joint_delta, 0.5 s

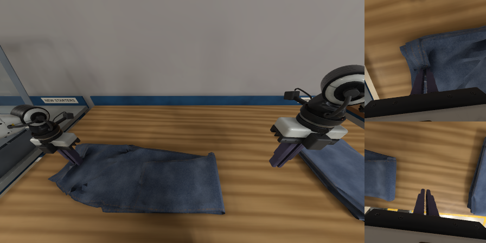R joints 105 70 -95 122 -81 95 54, 370 -304 152, 0 0 -100, -5 -100 0, 6. L joints 78 72 -88 88 -94 80 13, 453 467 19, 1 1 -100, -7 -100 -1, 8. Torso joints 325. Base. Head 0 40. Camera 154 0 504, 77 0 -64, 0 -100 0

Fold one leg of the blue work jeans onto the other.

R499491501501502499510502 L496497499500504496500496 B500500500
